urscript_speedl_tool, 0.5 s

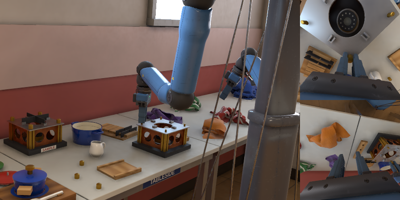R 381 384 1847, -39 91 15, -35 0 -94, 34. L 0 484 1688, 0 100 0, -19 0 -98, 17. Base. Camera 613, 2 23 97, 100 -7 0

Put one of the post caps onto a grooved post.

speedl(in_tool([0.000, 0.000, 0.000, 0.00, 0.00, 0.00]), a=5) # right
rq_move(164) # right
speedl(in_tool([0.000, 0.001, 0.016, 0.00, 0.00, 0.00]), a=5) # left
rq_move(255) # left
set_base([0.000, 0.000, 0.000])
